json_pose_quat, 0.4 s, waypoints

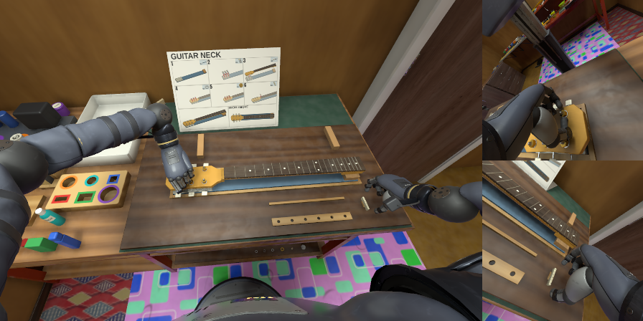R 334 -457 906, 0 0 -100, 100 -9 0, 36, tips 15 11 125, 15 82 126, 6 43 74, -10 40 66, -22 39 60. L 480 134 907, -2 -1 -100, 97 25 -3, 10, tips 18 -29 106, 17 -65 108, 6 -43 73, -10 -40 63, -21 -39 58. Base. Head -9 54. Camera 123 -12 1492, 58 -9 -81, -16 -99 0
{"right": {"position": [0.334, -0.457, 0.906], "rotation": [0.001, 0.738, 0.675, 0.000], "gripper": 0.036, "thumb": [0.015, 0.011, 0.125], "index": [0.015, 0.082, 0.126], "middle": [0.006, 0.043, 0.074], "ring": [-0.010, 0.040, 0.066], "little": [-0.022, 0.039, 0.060]}, "left": {"position": [0.480, 0.134, 0.907], "rotation": [0.007, -0.614, -0.789, 0.011], "gripper": 0.010, "thumb": [0.018, -0.029, 0.106], "index": [0.017, -0.065, 0.108], "middle": [0.006, -0.043, 0.073], "ring": [-0.010, -0.040, 0.063], "little": [-0.021, -0.039, 0.058]}, "base": [0.000, 0.000, 0.000], "head": [-0.157, 0.943]}

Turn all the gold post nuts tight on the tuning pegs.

{"right": {"rotation": [0.000, 0.737, 0.675, 0.000], "ring": [-0.010, 0.040, 0.067], "little": [-0.021, 0.040, 0.060]}, "left": {"position": [0.481, 0.135, 0.922], "rotation": [0.005, -0.462, -0.887, 0.011], "middle": [0.006, -0.043, 0.074], "ring": [-0.010, -0.040, 0.065], "little": [-0.021, -0.039, 0.059]}}
